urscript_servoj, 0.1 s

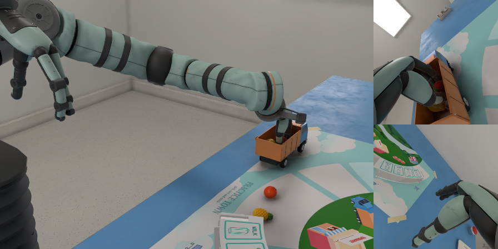R joints 146 45 -97 118 -114 86 -102, 433 14 301, 0 0 -100, 100 0 0, 81, tips 13 -10 103, 18 89 104, 3 90 105. L joints 40 62 -20 79 69 -133 154, 518 580 53, 2 17 -99, 19 -97 -16, 20, tips 13 -21 105, 18 -55 106, 3 -54 105. Torso joints 168. Camera 884 -281 486, -55 74 -40, 80 60 0
servoj([2.5426, 0.7863, -1.6976, 2.0559, -1.9884, 1.5064, -1.7840]) # right
rq_move(0) # right
set_thumb([0.013, -0.010, 0.103]) # right
set_index([0.018, 0.089, 0.104]) # right
set_middle([0.003, 0.090, 0.105]) # right
servoj([0.7050, 1.0861, -0.3449, 1.3746, 1.2031, -2.3271, 2.6868]) # left
rq_move(190) # left
set_thumb([0.013, -0.021, 0.105]) # left
set_index([0.018, -0.055, 0.106]) # left
set_middle([0.003, -0.054, 0.105]) # left
set_torso([0.168])

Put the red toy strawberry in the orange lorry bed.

servoj([0.7024, 1.0849, -0.3459, 1.3750, 1.1998, -2.3224, 2.6869]) # left
rq_move(237) # left
set_thumb([0.013, -0.029, 0.103]) # left
set_index([0.018, -0.049, 0.104]) # left
set_middle([0.003, -0.053, 0.105]) # left
